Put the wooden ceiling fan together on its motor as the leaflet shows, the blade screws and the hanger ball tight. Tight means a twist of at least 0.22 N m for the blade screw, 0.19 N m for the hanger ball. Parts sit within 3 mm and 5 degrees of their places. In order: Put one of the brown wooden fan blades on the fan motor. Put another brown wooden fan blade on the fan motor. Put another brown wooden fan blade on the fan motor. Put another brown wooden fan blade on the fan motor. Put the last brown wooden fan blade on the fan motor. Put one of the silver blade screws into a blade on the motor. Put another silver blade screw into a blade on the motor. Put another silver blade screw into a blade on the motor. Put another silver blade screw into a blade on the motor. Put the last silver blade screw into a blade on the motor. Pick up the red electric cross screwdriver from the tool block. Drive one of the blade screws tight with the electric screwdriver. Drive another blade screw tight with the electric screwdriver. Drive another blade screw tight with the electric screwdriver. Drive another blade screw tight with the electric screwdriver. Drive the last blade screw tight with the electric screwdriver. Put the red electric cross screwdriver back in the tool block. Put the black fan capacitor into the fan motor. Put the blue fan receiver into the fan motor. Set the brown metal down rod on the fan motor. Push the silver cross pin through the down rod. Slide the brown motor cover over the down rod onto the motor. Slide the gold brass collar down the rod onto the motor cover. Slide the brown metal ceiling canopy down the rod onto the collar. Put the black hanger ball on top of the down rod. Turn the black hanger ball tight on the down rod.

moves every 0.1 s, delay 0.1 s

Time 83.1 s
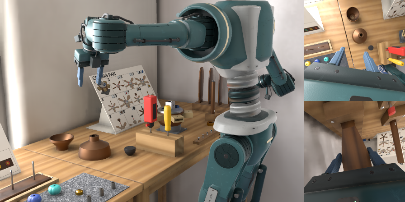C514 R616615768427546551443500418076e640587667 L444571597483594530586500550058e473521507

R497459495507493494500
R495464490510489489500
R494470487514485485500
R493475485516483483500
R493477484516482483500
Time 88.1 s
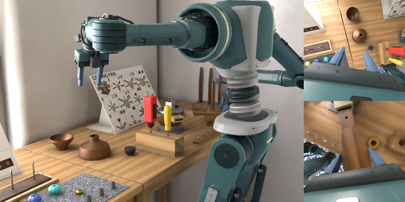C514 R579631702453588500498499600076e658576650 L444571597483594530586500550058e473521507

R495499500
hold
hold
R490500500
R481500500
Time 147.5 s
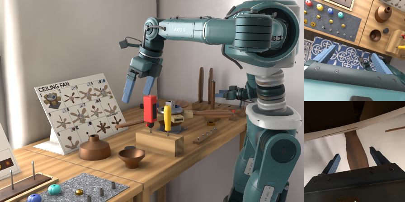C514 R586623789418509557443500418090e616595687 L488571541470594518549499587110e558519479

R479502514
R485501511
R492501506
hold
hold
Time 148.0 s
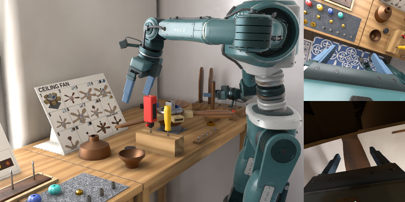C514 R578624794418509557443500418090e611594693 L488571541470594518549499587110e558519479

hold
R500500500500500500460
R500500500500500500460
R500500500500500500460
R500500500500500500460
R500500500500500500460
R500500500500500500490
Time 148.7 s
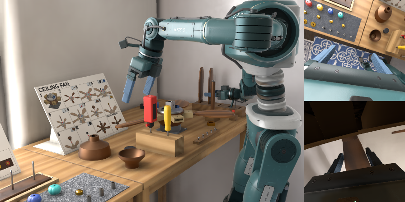C514 R578624794418509557443500418065e611594693 L488571541470594518549499587110e558519479

R500500500500500500490
R500500500500500500490
R500490500
R500473500
R499457497502499499500
R497449493506497498500
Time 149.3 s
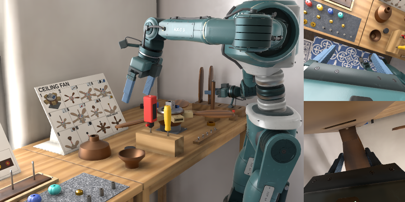C514 R578619794418510557443500418064e612594691 L488571542470594518549499587110e558519479

R495445488511494497500
R494445483514491495500
R493446481516489494500
R493446480517489494500
R493446481517489494500
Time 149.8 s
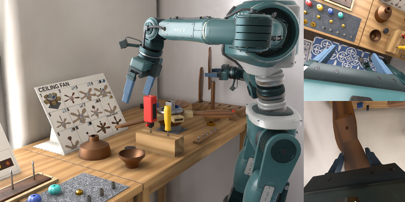C514 R576591788413506548454521414064e620594687 L488571541470594518549499587110e558519479

R493447481517490493500
R491446480519489493500
R490447479520488493500
R489449479522487493500
R488452479524486493500
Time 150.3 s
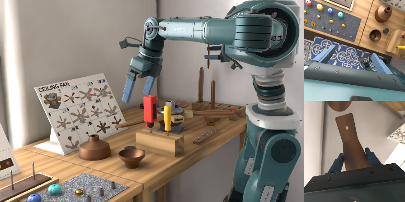C514 R571562777405504531476554420064e627590691 L488571541470594518549499587110e558519479

R487457479525486493500
R486463481526486494500
R485471483526486494500
R485477485526486495500
R484482486526485495500
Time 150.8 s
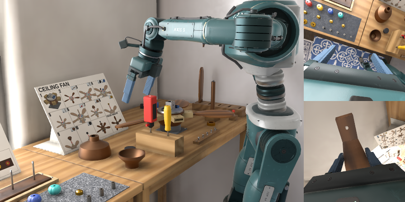C514 R564540766401507508502587451064e628582704 L488571541470594518549499587110e558519479

R484488487526485496500
R483493488526485497500
R483497489525485497500
R483500489526485497500
R482504490526485498500
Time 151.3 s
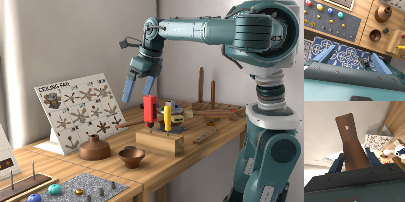C514 R555534759402516485516599500064e624576714 L488571541470594518549499587110e558519479

R481509492526484499500
R481513493525484499500
R481516493525484500500
R481518493525483500500
R480520493524482500500
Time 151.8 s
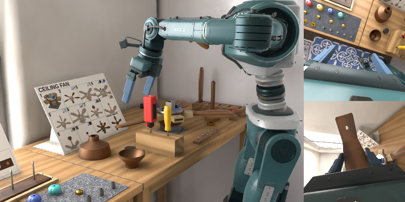C514 R545540754410528468509586550064e619572720 L488571541470594518549499587110e558519479

R480521493524482501500
R479523494524482501500
R479526494524481501500
R479527494523480502500
R479529495522480502500
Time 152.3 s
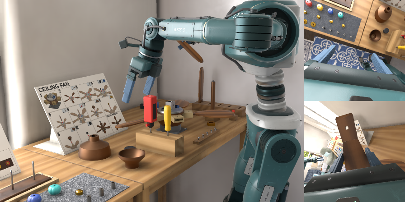C514 R534552751423544454484556581064e613569725 L488571541470594518549499587110e558519479

R478529495522479502500
R478529495522479503500
R478529494521478503500
R478529494520478502500
R477529494519477502500
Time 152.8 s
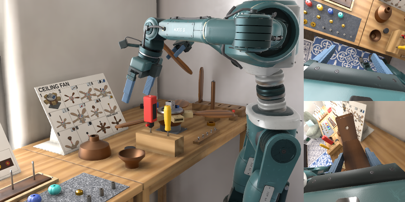C514 R522568747440560447448520583064e606564730 L488571541470594518549499587110e558519479

R476528493519476503500
R476527492518476503500
R476526492517476503500
R476526492517475503500
R475525492516475503500
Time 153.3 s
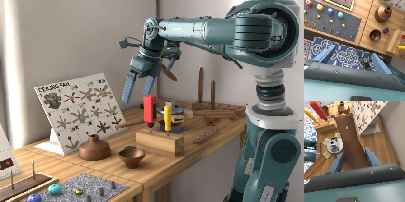C514 R510583743461576448416493553064e595556735 L488571541470594518549499587110e558519479

R475523491516474502500
R474521489515474502500
R474518488515473501500
R474516487514473501500
R474513486513473501500
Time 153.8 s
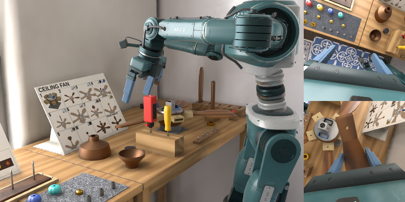C514 R496595737481588456402481503064e575556732 L488571541470594518549499587110e558519479

R474511486513473500500
R474508485513473500500
R473506484512473499500
R474505484511474499500
R476504485510475499500
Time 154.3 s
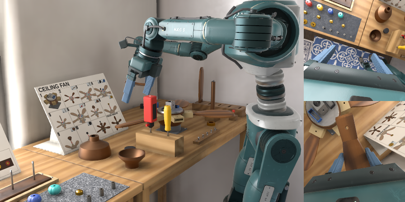C514 R482601729500596473414486451064e554554722 L488571541470594518549499587110e558519479

R479504488509478499500
R482503490508482500500
R486502492506486500500
R489501494505490500500
R493500496503494500500
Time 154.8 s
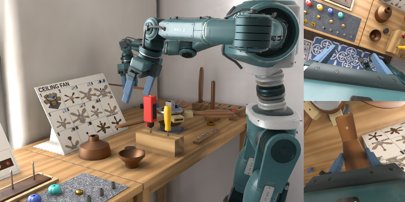C514 R472603722508599490439497421064e541550712 L488571541470594518549499587110e558519479

R497500498501497500500
hold
hold
R500500500
R502507502
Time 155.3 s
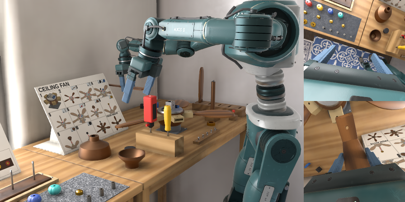C514 R470603721509599493443499418064e539549710 L488571541470594518549499587110e558519479

R505520505
R508532508
R511541511501500500500
R511543511501500500500
R510539510
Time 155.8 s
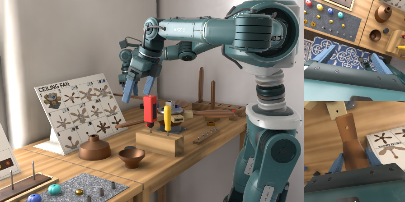C514 R474618725509599494443500418064e541553710 L488571541470594518549499587110e558519479

R508532508
R506525507
R505516504
R505507500
R505501497
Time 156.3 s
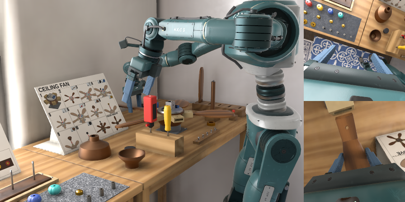C514 R478632729509599494443500418064e540557706 L488571541470594518549499587110e558519479

R506499495
R506499496
hold
hold
R500500500500500499500
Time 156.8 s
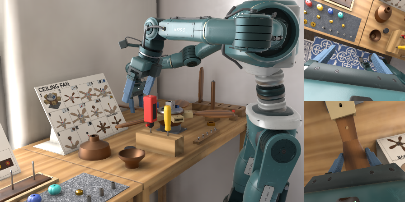C514 R480632727509599494443500418064e546560710 L488571541470594518549499587110e558519479

hold
hold
hold
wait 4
R507499495
R515499490
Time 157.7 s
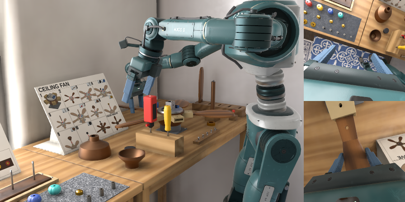C514 R480632727510599494443500418064e545560710 L488571541470594518549499587110e558519479

R517500489
R514500491
R511500492
R508500494
R504500497
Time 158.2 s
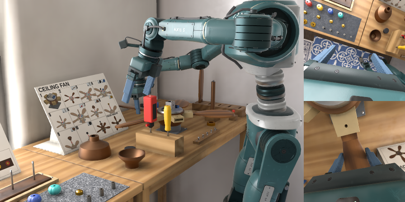C514 R488632722509599494443500418064e556564716 L488571541470594518549499587110e558519479

hold
hold
hold
R502500499500500500518
hold
R501500499
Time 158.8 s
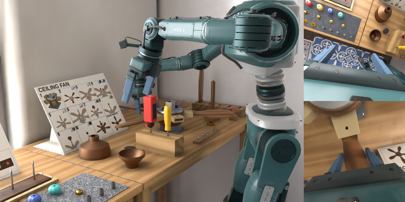C514 R488632722509599494443500418070e557565717 L488571541470594518549499587110e558519479

hold
hold
hold
R499491501
R498477502
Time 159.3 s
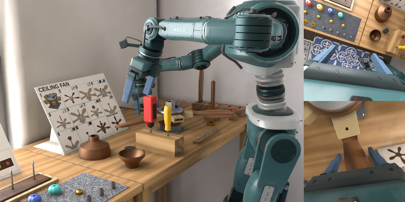C514 R488631722509599494443500418082e557565717 L488571541470594518549499587110e558519479

R497462502
R497454501
R498452501
R499454501
R500461500
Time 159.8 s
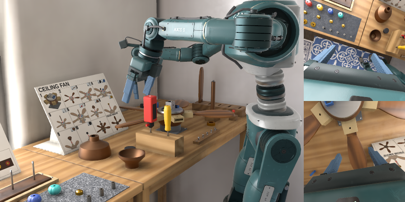C514 R487610723509599494443500418082e557559721 L488571541470594518549499587110e558519479

R500469500
R500480500
hold
R500499500
hold
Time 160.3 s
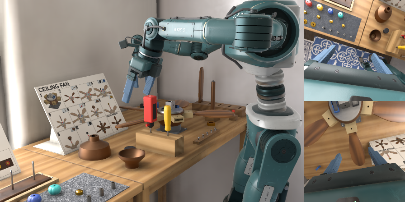C514 R487598723509599494443500418082e556554723 L488571541470594518549499587110e558519479

hold
B500500496
B499500486
B497499472
B495499458
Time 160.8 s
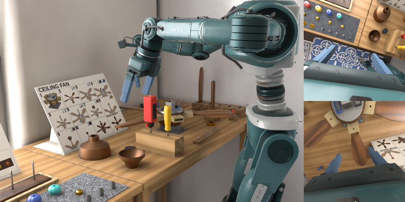C514 R490598726509599494441500419082e558554724 L486571544470594519551499586110e556519480

B493498446
B492498436
B491498429
B491499426
B491499427
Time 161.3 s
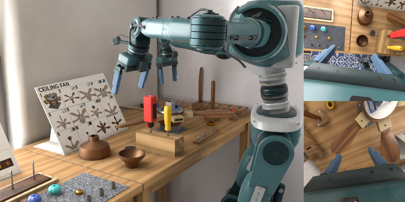C514 R524598749507599492424500434082e587554731 L480571573475594525569499572110e535519493

B491499430
B492498438
B494498447
B496499458
B497500472
